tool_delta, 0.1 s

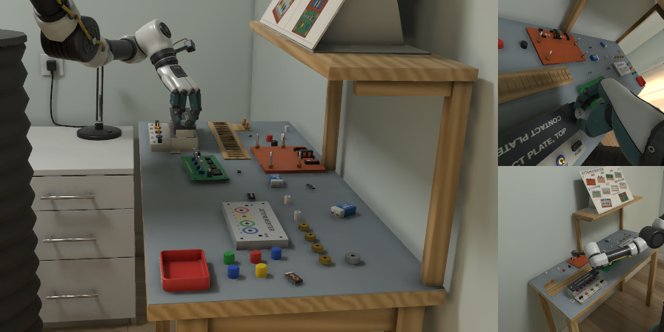R -143 395 1582, 0 100 -1, 72 -1 -70, 13, tips 5 33 123, 24 58 124, 7 62 126, -10 40 58, -21 40 53. Base. Camera 474, 1 31 95, 100 -4 0

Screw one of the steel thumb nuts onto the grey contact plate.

R498501499501500505487t519529489i497490496m499484493r499501499l500501498 B500500500
